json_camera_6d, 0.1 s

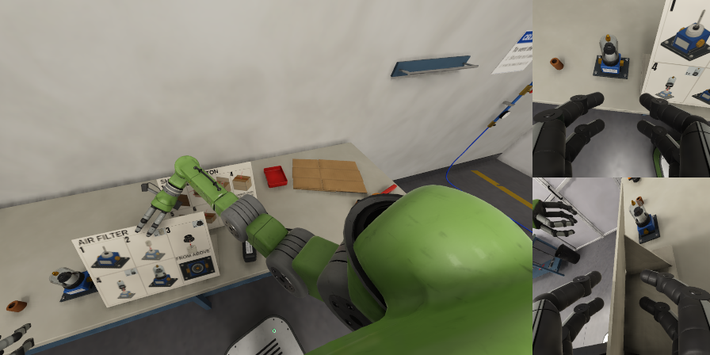R -424 176 635, -57 82 0, -28 -20 94, 44, tips 18 -30 147, 18 30 147, -18 30 146, -18 -30 147. L -629 404 435, -23 13 96, 93 -26 26, 41, tips 18 28 147, 18 -28 147, -18 -28 147, -18 28 147. Base. Head -31 46. Camera 827, 0 -70 -72
{"right": {"position": [-0.424, 0.176, 0.635], "rotation": [-0.773, -0.531, -0.348, -0.284, -0.201, 0.937], "gripper": 0.044, "thumb": [0.018, -0.030, 0.147], "index": [0.018, 0.030, 0.147], "middle": [-0.018, 0.030, 0.146], "ring": [-0.018, -0.030, 0.147]}, "left": {"position": [-0.629, 0.404, 0.435], "rotation": [-0.285, -0.956, 0.065, 0.930, -0.260, 0.258], "gripper": 0.041, "thumb": [0.018, 0.028, 0.147], "index": [0.018, -0.028, 0.147], "middle": [-0.018, -0.028, 0.147], "ring": [-0.018, 0.028, 0.147]}, "base": [0.000, 0.000, 0.000], "head": [-0.549, 0.801]}

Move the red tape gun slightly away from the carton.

{"right": {"position": [-0.407, 0.152, 0.630], "rotation": [-0.774, -0.529, -0.348, -0.286, -0.199, 0.937], "gripper": 0.045, "thumb": [0.018, -0.030, 0.147], "index": [0.018, 0.030, 0.147], "middle": [-0.018, 0.030, 0.146], "ring": [-0.018, -0.031, 0.147]}, "left": {"position": [-0.629, 0.404, 0.435], "rotation": [-0.285, -0.956, 0.066, 0.930, -0.260, 0.258], "gripper": 0.040, "thumb": [0.018, 0.029, 0.146], "index": [0.018, -0.029, 0.147], "middle": [-0.018, -0.029, 0.147], "ring": [-0.018, 0.028, 0.147]}, "base": [0.000, 0.000, 0.000], "head": [-0.549, 0.801]}
